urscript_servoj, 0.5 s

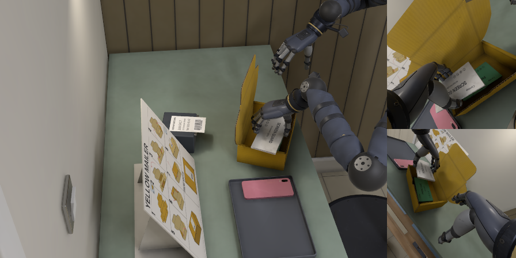R joints 32 51 -51 136 36 -63 30, 420 -97 972, 13 11 -98, 75 63 17, 96, tips 15 -12 123, 21 106 124, 4 107 125, -13 107 122, -28 105 102. L joints 38 52 -60 127 27 -74 56, 458 162 917, 1 -1 -100, -98 21 -1, 72, tips 15 -4 125, 21 -91 125, 5 -92 125, -13 -87 122, -27 -88 109. Torso joints 755. Base. Camera 419 1451 2017, 17 -74 -65, -98 -21 -1
servoj([0.5544, 0.8871, -0.8819, 2.3670, 0.6353, -1.1077, 0.5295]) # right
rq_move(0) # right
set_thumb([0.015, -0.012, 0.123]) # right
set_index([0.021, 0.106, 0.124]) # right
set_middle([0.004, 0.107, 0.125]) # right
set_ring([-0.013, 0.107, 0.122]) # right
set_little([-0.028, 0.105, 0.102]) # right
servoj([0.6591, 0.9022, -1.0519, 2.2148, 0.4742, -1.2838, 0.9776]) # left
rq_move(63) # left
set_thumb([0.015, -0.004, 0.125]) # left
set_index([0.021, -0.091, 0.125]) # left
set_middle([0.005, -0.092, 0.125]) # left
set_ring([-0.013, -0.087, 0.122]) # left
set_little([-0.027, -0.088, 0.109]) # left
set_torso([0.755])
set_base([0.000, 0.000, 0.0000])

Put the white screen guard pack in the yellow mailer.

servoj([0.5549, 0.8848, -0.8827, 2.3677, 0.6339, -1.1097, 0.5304]) # right
set_index([0.021, 0.105, 0.124]) # right
set_ring([-0.013, 0.106, 0.122]) # right
servoj([0.6681, 0.6602, -1.0948, 2.1435, 0.3114, -1.4979, 1.1187]) # left
rq_move(101) # left
set_thumb([0.015, -0.022, 0.124]) # left
set_index([0.021, -0.081, 0.125]) # left
set_middle([0.005, -0.086, 0.125]) # left
set_ring([-0.013, -0.086, 0.122]) # left
